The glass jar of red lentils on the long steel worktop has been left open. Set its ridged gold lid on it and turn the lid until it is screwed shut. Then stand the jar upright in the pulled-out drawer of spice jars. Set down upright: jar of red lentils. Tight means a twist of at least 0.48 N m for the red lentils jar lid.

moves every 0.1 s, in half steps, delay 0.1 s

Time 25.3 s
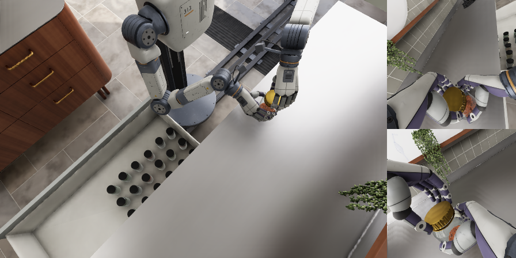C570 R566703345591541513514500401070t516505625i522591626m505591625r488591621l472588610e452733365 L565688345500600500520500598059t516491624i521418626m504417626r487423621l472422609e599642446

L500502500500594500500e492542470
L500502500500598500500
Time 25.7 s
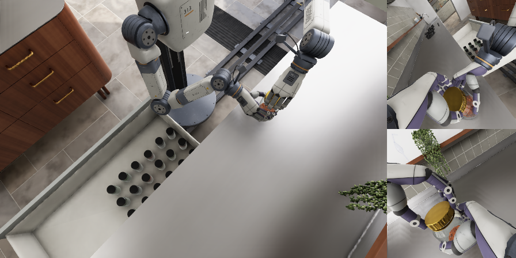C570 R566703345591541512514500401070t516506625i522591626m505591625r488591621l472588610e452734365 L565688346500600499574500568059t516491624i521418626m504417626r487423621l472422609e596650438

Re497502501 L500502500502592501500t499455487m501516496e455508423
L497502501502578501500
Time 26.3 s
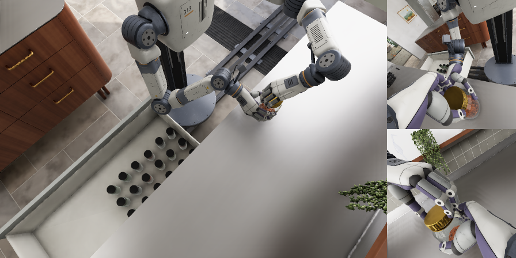C570 R566703345591541511512499401070t517505625i521590626m504590625r488590621l472588610e452734366 L566688346499600499600501501058t524490624i519418625m503418625r487426622l472422609e584651421

Rt497546489m500487499r501493501 L499500504503532499500t486455487r501497500
Lt484455487r501502500
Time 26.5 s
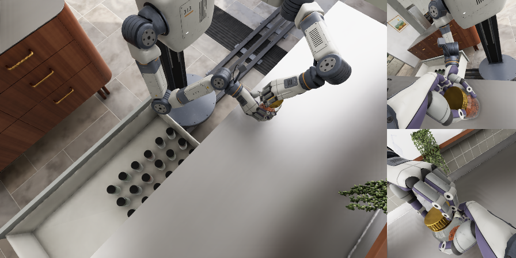C570 R566703345591541510512499401070t517505625i521590625m504590625r488590621l472588610e452734366 L566688346499600499600501491057t525490624i519418625m502418625r488425622l472422609e582651418

L499500502502512501500t483455487r501506499
hold
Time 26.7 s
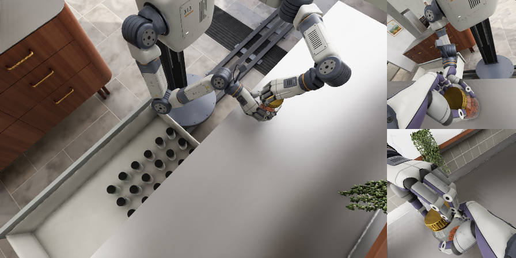C570 R566703345591541510511499401070t517505625i521590625m504590625r488590622l472588610e453734366 L566688346499600500599501487057t524490624i518418625m502418625r488424622l472422609e582650417

hold
hold
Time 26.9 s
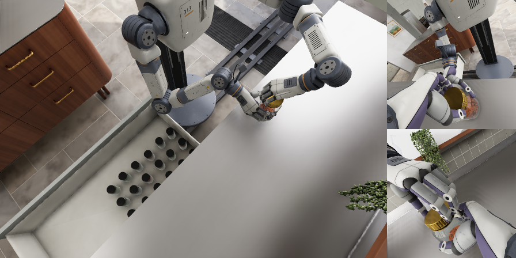C570 R566703345591541509511499401070t517505625i521590625m504590625r488590622l472588610e453734367 L566688346499600500599501487057t524490624i518418625m502418625r488424622l472422609e582651417

Rt497524498i500487500m500494500r500497500 L500500500500502500500t491476497i501514499m502507499r501503499
Rt501500500i500499500m500499500r500499500 L500498500500498500500t501500500i500500501m500501500r500500501
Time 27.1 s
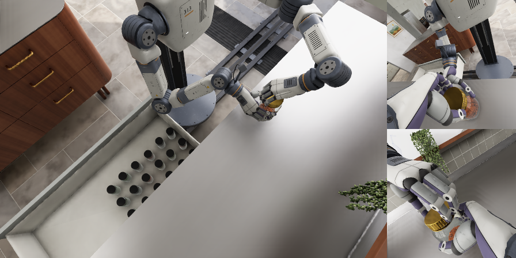C570 R566703345591541509511499401071t517505625i521591625m504590625r488590622l472588610e453734367 L566688346499600500599501488058t524491624i518418625m502418625r488424622l472422609e582651418

Rt500498500i500502500m500502500r500502500l500502499 L500498500500494500500t500502500i500498500m500498500r500498500l500498500
R501506498502494501500t500496500i500504500m500504500r500504500l500504499 L500498500500494500500t500504500i500496500m500496500r500496500l500495500
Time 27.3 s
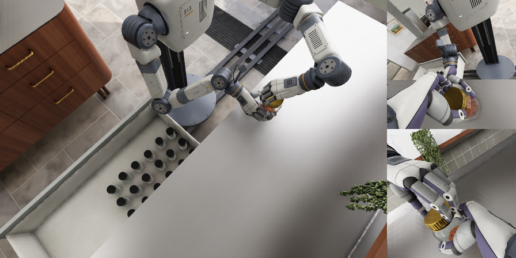C570 R566703345591541511512499401074t518502625i521592625m504591625r488591622l472588609e452734366 L565687346499600500600501490061t526493624i518417626m501417625r488423622l472422609e582651418

Rt498489499i500510500m500511500r500511500l500509497 L500498500t496510499i500489499m500489500r500485499l500488500
Rt498487499i500512499m500513500r500511500l500510496 L500496500t492521498i501481499m501478500r500477500l500482496
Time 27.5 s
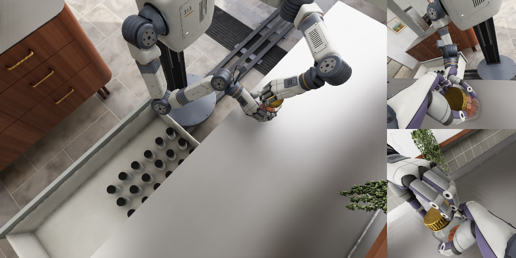C570 R566704345590541512513500401082t517499625i521596625m504596625r488595622l472593608e452734365 L566687346499600500600501492068t525496624i518413626m502413625r488418622l472416610e583651419

Rt498492499i500506500m500506500r500506500l500508496 L500488500500502500500t492515499i502486500m502484500r500481499l501485495e498484495
Rt499499500i500499500 L501476503500504500500t494507500r500488499l501491496
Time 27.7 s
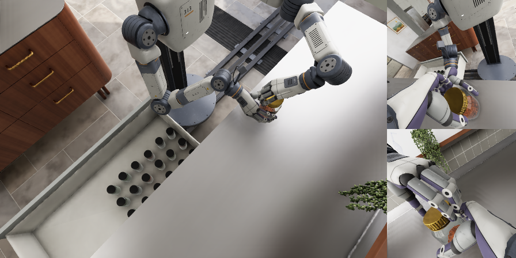C570 R566704345590541512514500401096t516490624i521604625m504603625r488602622l473598606e451734365 L566686346499600500600501492096t519511623i519398625m502398626r488402622l473406607e583650419

Rm500497500 L509456512496498499500t497498501i501499500
L520444526490488499500i501500500l499494497
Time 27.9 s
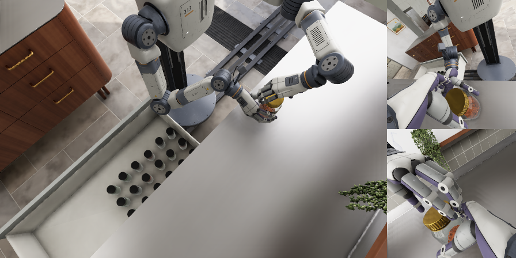C570 R566704345590541513514500401094t515492624i521601625m504602625r488601622l473598606e451733365 L566683347499600500600501491096t516511624i520398625m503397625r488398621l473402605e583648419

Rt500501500m500499500 L540446550482468498500
L555466572473454499500t499499500e591504646
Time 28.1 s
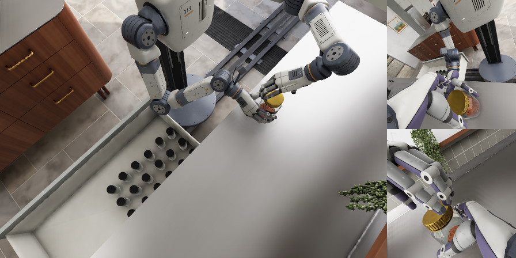C570 R566704345590541513514500401093t515492624i521600625m504601625r488601622l473597606e451733365 L569677350501600494600499499096t516509624i521399626m503397625r488398621l473400605e589646427

R503496503499500502500 L561490585468446500500e588518673
R501492503498498506500 L563506586468444500500e568528681
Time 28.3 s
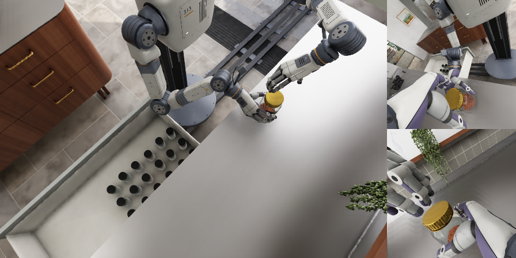C570 R566704345590541513514500401093t515493624i521600625m504601625r488601622l473597606e452734365 L575676358503599484598500517095t515508624i521400626m503397625r488398621l473400605e598647444

R500486500497496509500 L560520582468440500500e547536680
R501484498493494514500 L560530582468438500500e528538681
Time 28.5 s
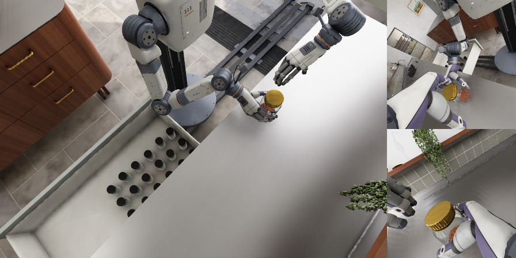C570 R566703345589544513515499401093t515493624i521601625m504601625r488601622l473597606e453733363 L582677365508596475593502536095t515508624i521400626m503397625r488398621l473400605e603651461

R503476499491492520500 L558536584468438500500e508532678
R504468501489490526500 L560538582468438500500
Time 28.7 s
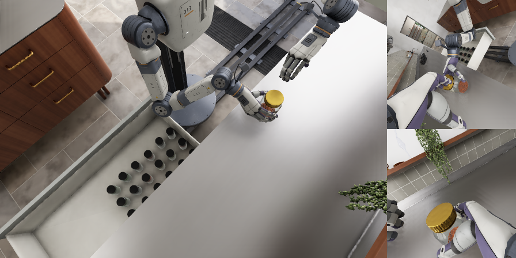C570 R566701345586549514518497402093t515493624i521601625m504601625r488601622l473597606e456731360 L587680373514593467584507555095t515508624i521400626m503397625r488398621l473400605e605654478

R502460501487488531500 L560540582468438500500
R502456501486488533500 L559538580468438500500
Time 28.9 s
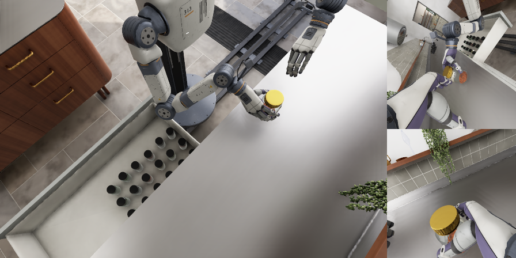C570 R566698345580558515522495403093t515493624i521601625m504601625r488601622l473597606e461728355 L594684380522589461570513570095t515508624i521400626m503397625r488398621l473400605e603657494

R502458501486488533500 L559538580469438498500
R504462501488488530500e556448454 L558538577469438498500
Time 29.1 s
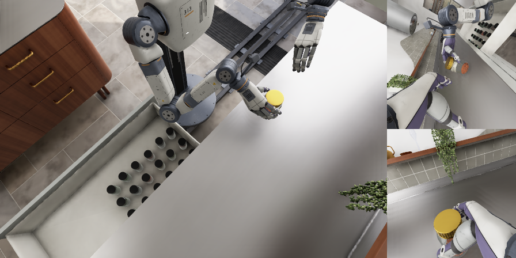C570 R566694345572567515526493404093t515493624i521601625m504601625r488601622l473597606e468723350 L600687388531585458554521581095t515508624i521400626m503397625r488398621l473400605e598658508

R504470501490490524500e542452458 L550532568471446498500
R503476499492492518500e529456459 L542528557475454500500
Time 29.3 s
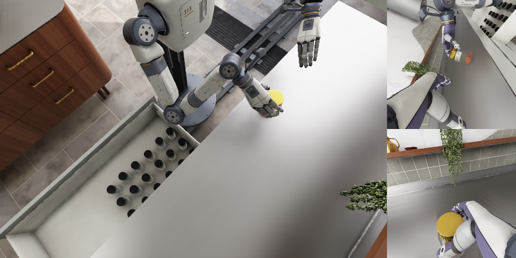C570 R566691345566574515530492405093t515493624i521601625m504601625r488601622l473597606e472719346 L605691395540581456538529588095t515508624i521400626m503397625r488398621l473400605e593658519

R501484498495494513500e518466466 L530520540484468499500
R501490498497496509500e510472472 L520514526490478499500
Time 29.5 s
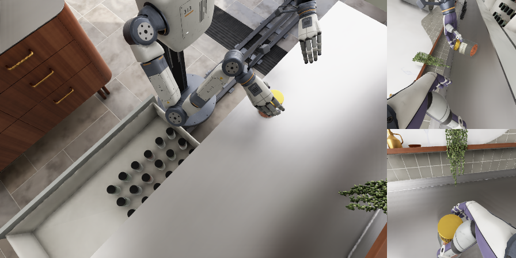C570 R566689345562577515533492406093t515493624i521601625m504601625r488601622l473597606e474715342 L609693400545578456527535590095t515508624i521400626m503397625r488398621l473400605e590658524

Re504484482
hold
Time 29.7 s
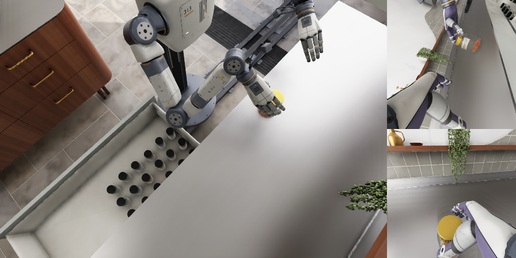C570 R566688345560579515534492406093t515493624i521601625m504601625r488601622l473597606e475713340 L610693401547577456523537590095t515508624i521400626m503397625r488398621l473400605e589658525

hold
L500500500500500500500
hold
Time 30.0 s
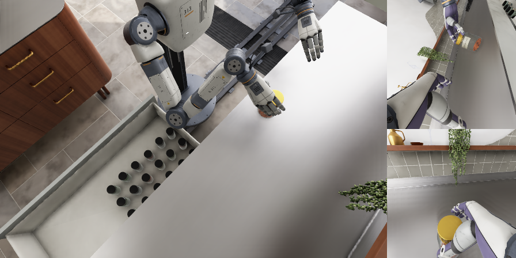C570 R566689345560579515534492406093t515493624i521601625m504601625r488601622l473597606e475713340 L610693401547576456523537590095t515508624i521400626m503397625r488398621l473400605e589658525

hold
Rt500506500i500494500m500495500r500496500l499494503
hold
Ri500495500m500495500
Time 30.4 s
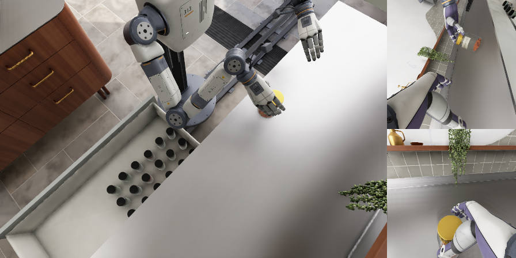C570 R566689345560579515534492406087t516496624i521597625m504598625r488599622l473594607e475713340 L610693401547576456523537590095t515508624i521400626m503397625r488398621l473400605e589658525

Rt499505500i500495500m500495500r500496500l500495501
Rt499506500i500495500m500495500l500495501
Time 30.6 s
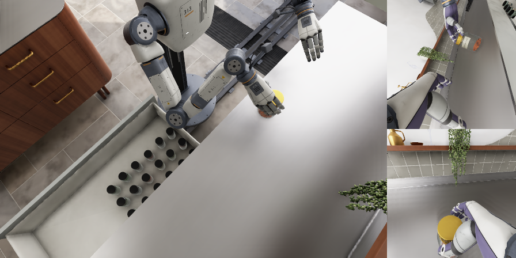C570 R566689345560579515534492406081t516499624i521594625m504596625r488597622l472590609e475713340 L610693401547576457523537590095t515508624i521400626m503397625r488398621l473400605e589658525

Ri500495500m500495500r499496500l500496500
Rt500505500i500495500m500495500r499496500l500500499
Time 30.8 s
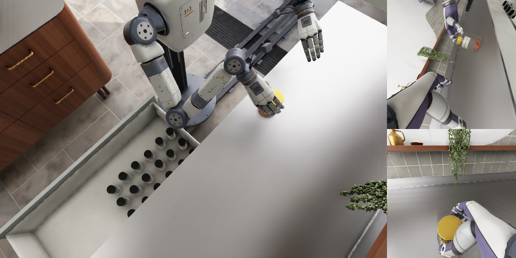C570 R566689345560579515534492406073t515503624i521590625m504592625r488595622l473584611e475713340 L610693401548576457523537590095t515508624i521400626m503397625r488398621l473400605e589658525

Rt500505500i500495500m500495500r500496500l499503498
Rt500505500i500495500m500495500r500496500l499504498
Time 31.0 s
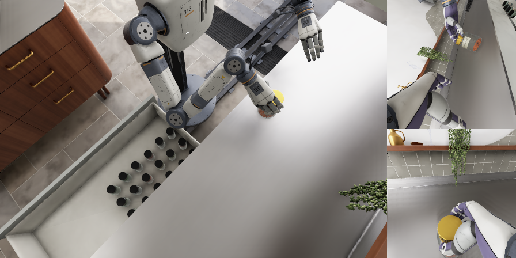C570 R566689345560579515534492406068t515505624i521588625m504589625r487592622l474582611e475713340 L610693401548576457523537590095t515508624i521400626m503397625r488398621l473400605e589658525

Rt500505500i500499500m500495500r500496500l499505498
Rt500499500m500495500r500496500l499508498
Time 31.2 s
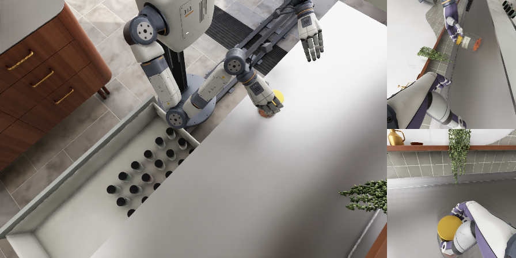C570 R566689345560579515534492406064t515507624i521586625m504586625r487589622l473583611e475713340 L610693401547576457523537590095t515508624i521400626m503397625r488398621l473400605e589658525

Rt501509500i500495500m500498500r500492500
Rt502526497i500486499m500494499l499505499
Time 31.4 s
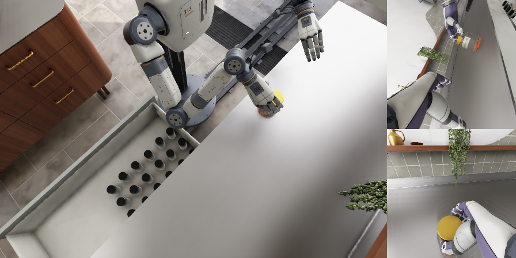C570 R566689345560579515534492406064t515507624i521586625m504585625r487586622l473588610e475713340 L610693401547576456523537590095t515508624i521400626m503397625r488398621l473400605e589658525

Rt503543490i499478497m500490498
R496496499t503545488i499476497m500488498l500499500
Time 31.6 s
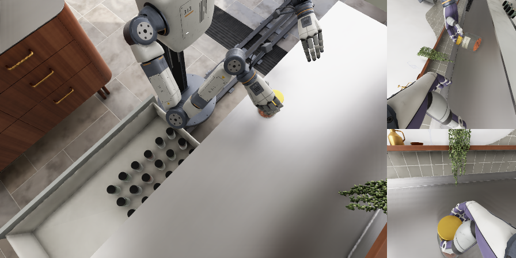C570 R566689345560579515534492406060t515510624i521585625m504586625r487582622l472589609e475713340 L610693401547576456523537590095t515508624i521400626m504397625r488398621l473400605e589658525

R489486494t503544488i499473496m500484498r500497500l500499500
R478472484500502500500r500494499l500498500
